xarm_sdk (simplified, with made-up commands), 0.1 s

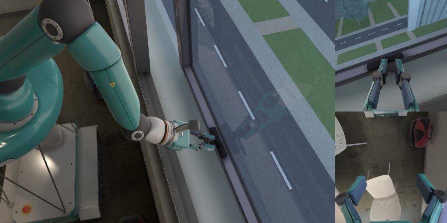R 535 49 1039, 0 0 -100, 0 100 0, 96. L 276 722 853, 8 85 -52, 96 -21 -18, 15. Camera 570 554 1539, -52 9 -85, 17 99 0
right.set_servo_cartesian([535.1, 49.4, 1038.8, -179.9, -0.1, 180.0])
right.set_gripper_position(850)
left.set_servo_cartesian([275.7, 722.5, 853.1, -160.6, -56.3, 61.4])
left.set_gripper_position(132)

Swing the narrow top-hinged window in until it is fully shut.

right.set_servo_cartesian([535.4, 48.6, 1038.8, -180.0, 0.0, 180.0])
left.set_servo_cartesian([284.1, 681.6, 850.9, -162.9, -54.6, 62.9])
left.set_gripper_position(1)
